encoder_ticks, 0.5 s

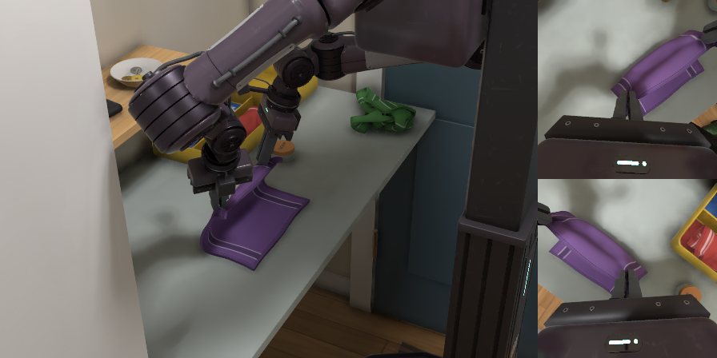R joints -12 10 -23 101 -24 -66 6, 392 -53 110, 25 21 -95, 67 -74 0, 4. L joints 49 49 -96 104 -34 -33 81, 390 125 110, 24 -22 -94, -67 -74 0, 4. Torso joints 886. Base. Camera -323 1167 995, 42 -72 -55, -88 -48 -3
1915,2158,1790,3196,1779,1297,2120,4,2601,2606,956,3229,1665,1670,2971,4,886,0,0,2048

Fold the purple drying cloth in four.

1868,2213,1748,3203,1838,1383,2117,5,2550,2626,917,3238,1794,1661,2888,5,887,0,0,2048
